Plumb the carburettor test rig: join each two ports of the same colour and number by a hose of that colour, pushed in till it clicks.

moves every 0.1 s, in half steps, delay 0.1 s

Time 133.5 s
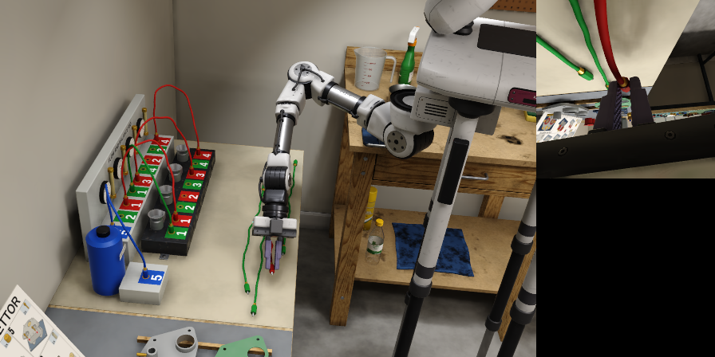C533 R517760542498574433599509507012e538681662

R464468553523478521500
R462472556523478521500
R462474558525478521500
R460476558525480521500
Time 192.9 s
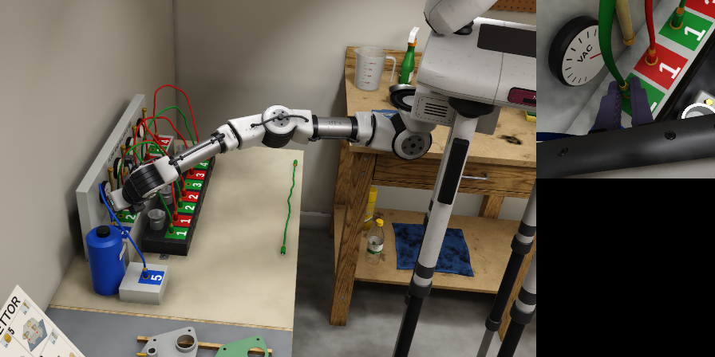C533 R414745577456572553576500565012e516686592

R500522502
R500530502498500498500e498512490
R498542502
R496548502496500496500
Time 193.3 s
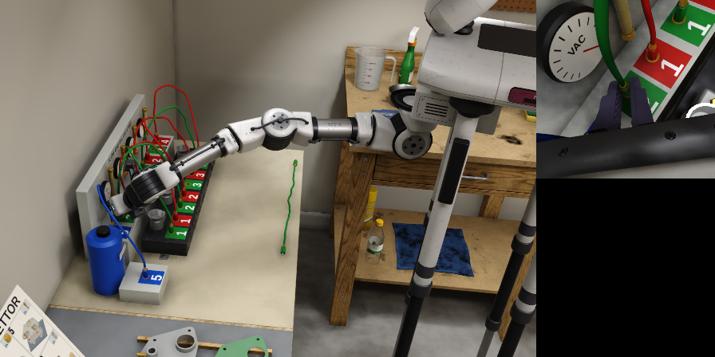C533 R414748578455572553577501564012e516687591

R496554504
R496550504
R496544502
R498522500498498496500
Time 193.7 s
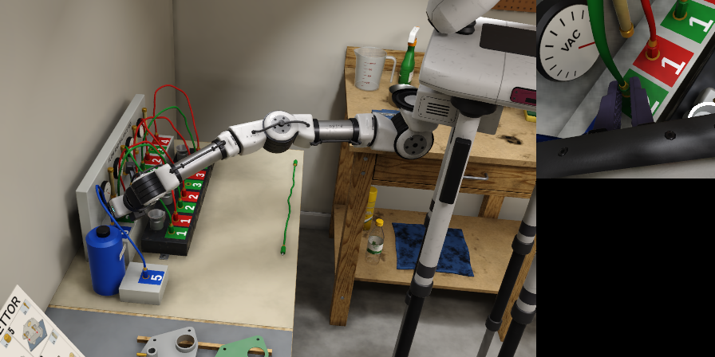C533 R414749578455572553577501564012e516689590

R500500500500498498500
R500496500
hold
hold
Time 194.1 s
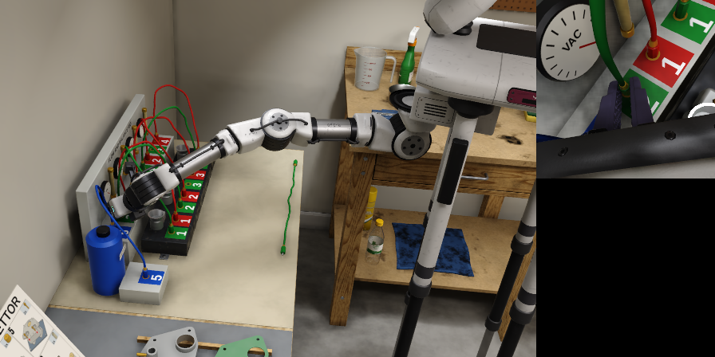C533 R414749578455572553576500565012e516687592

R500494500500500500514
hold
hold
hold
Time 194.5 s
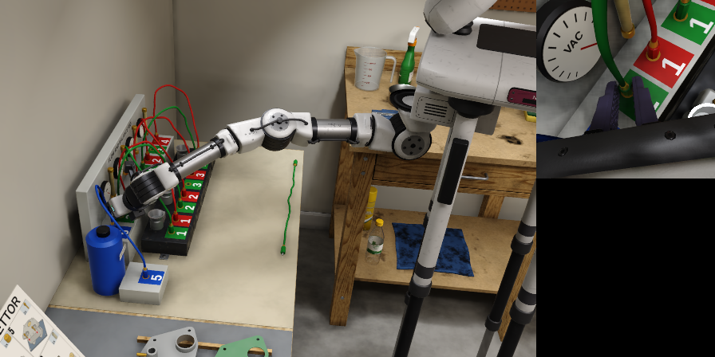C533 R413748578455572553576500565026e516687592

hold
hold
hold
hold
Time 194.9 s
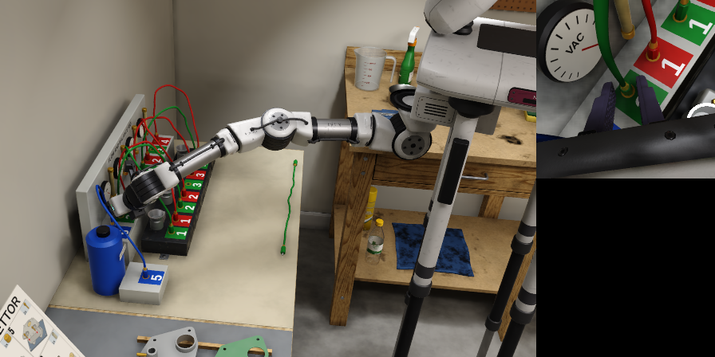C533 R413748578455572553576500565026e516687592

R512484488500500500503
R523464473
R534442461
R544432450500500498500e508444498
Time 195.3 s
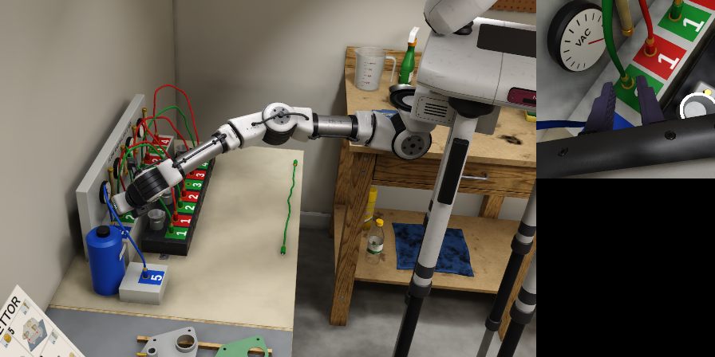C533 R418741572455572553576500565026e517680593

R548426446494494490500e510436500
R548426446487488478500
R546428448483486473500
R546430448483488469500
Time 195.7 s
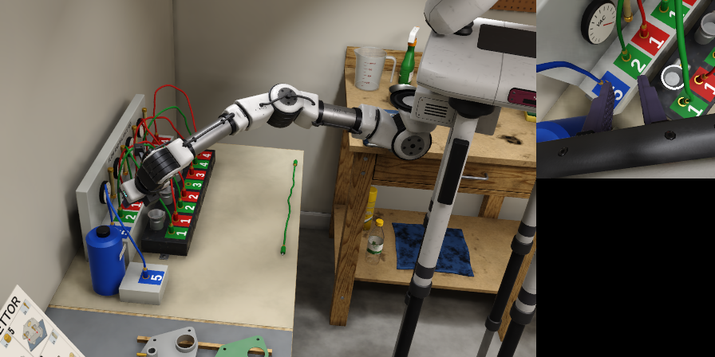C533 R428725561461581543571497570029e519669594

R546430448483488469500
R548432450481488467500
R554444460481490467500e507478480
R563460470483492467500
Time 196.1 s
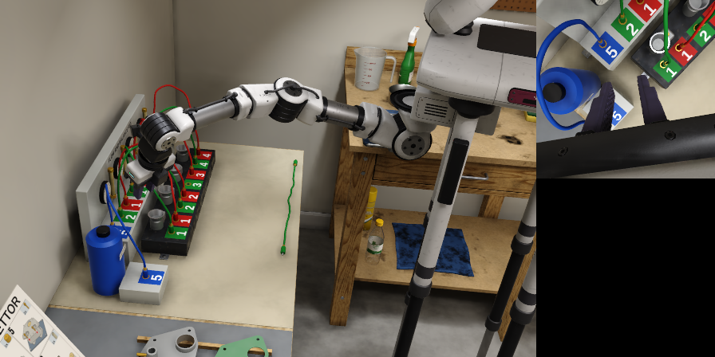C533 R437712551477592530564491576029e520665591

R571476485485494467500
R578492497485496465500
R578504509485498465500
R579512515485500465500e496500560
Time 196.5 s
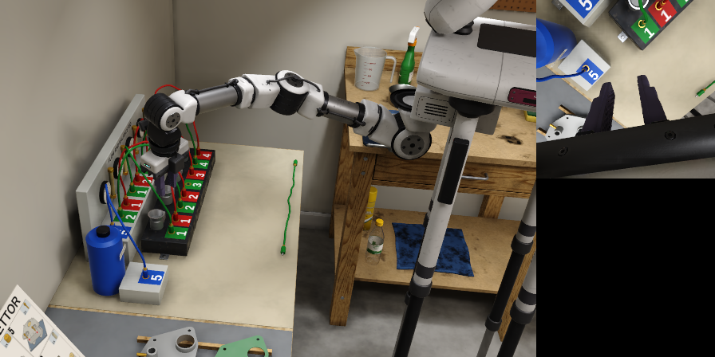C533 R455708548503599516558485580029e521662598

R579516521487504464500
R577518525487508464500
R575522527487512464500
R573526529487516464500
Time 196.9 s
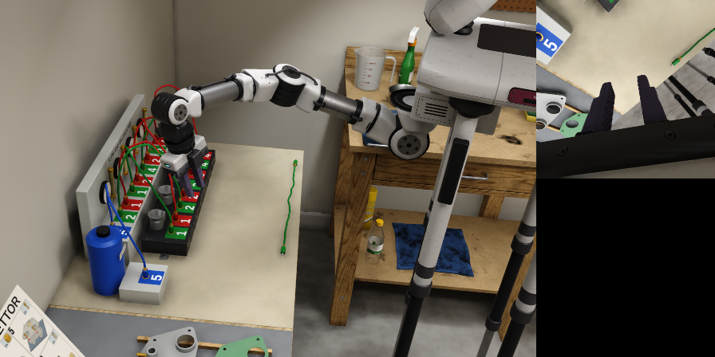C533 R470711552525597506557480580029e520663608

R573528531489520468500e505524580
R571530533489526472500e509522586
R569530533489530476500e518524593
R567532535491532480500e526524597
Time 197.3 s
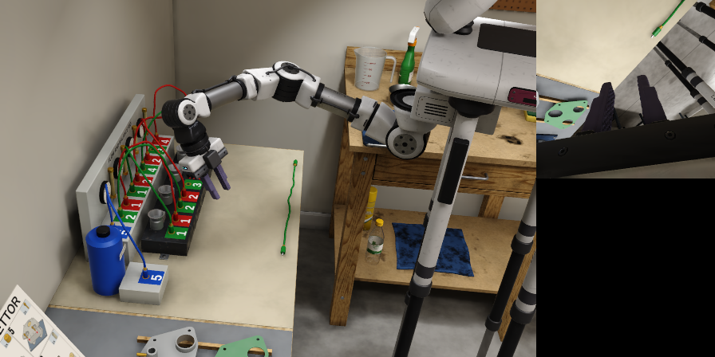C533 R487717559546588489565474571029e523669630

R565534535491536484500e536522603
R565536535490538488500e546520606
R564536538490538494500
R562538538490538498500
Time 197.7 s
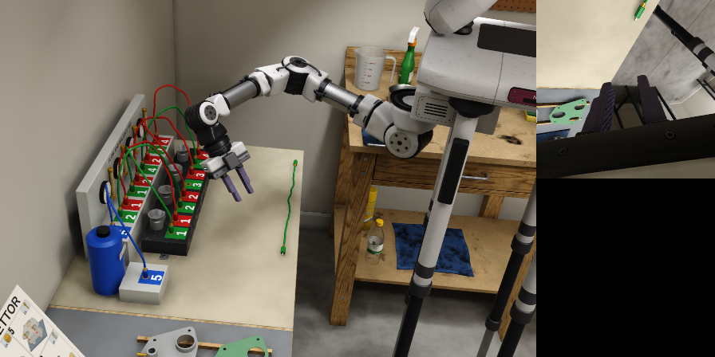C533 R501724566547583470580473554029e532673652

R562540538490538500500
R560542538488536502500
R556544538488536504500
R553546536488536506500e595514578
